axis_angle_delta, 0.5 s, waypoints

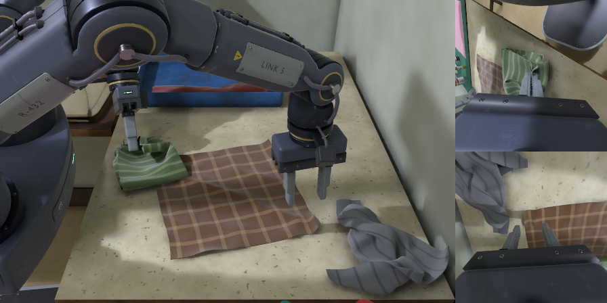R 601 -122 77, 5 -1 -100, -99 -9 -5, 46. L 290 124 31, 7 -58 -81, -21 79 -58, 3. Base. Camera 398 -712 611, 9 80 -59, 99 -11 0

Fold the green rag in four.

right position: 0.0 -0.1 0.0; rotation: 0.71 -0.31 -0.63 0.4
left position: -0.2 0.0 0.0; rotation: -0.45 0.87 0.20 0.1; gripper: 2.4
base: 0.0 0.0 0.0
